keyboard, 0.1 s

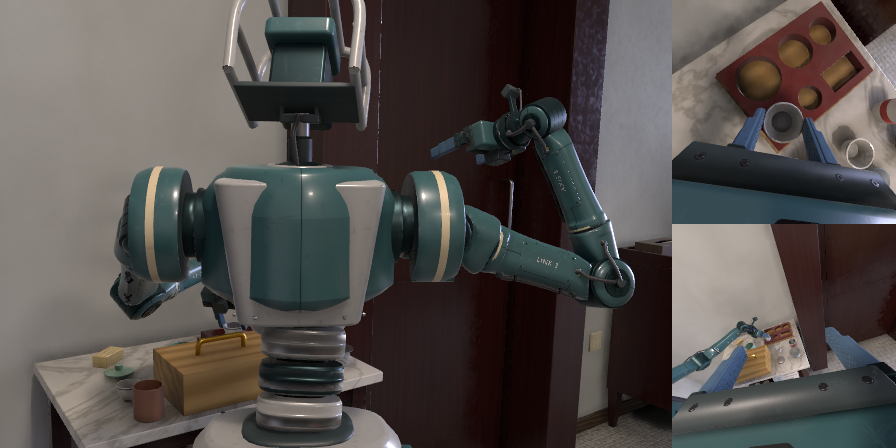R 246 45 1282, -52 35 78, 85 10 52, 110. L -257 500 1614, 12 88 46, 97 0 -26, 53. Base. Camera 582, 0 14 99, 100 -2 0

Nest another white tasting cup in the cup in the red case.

L> f3 x5
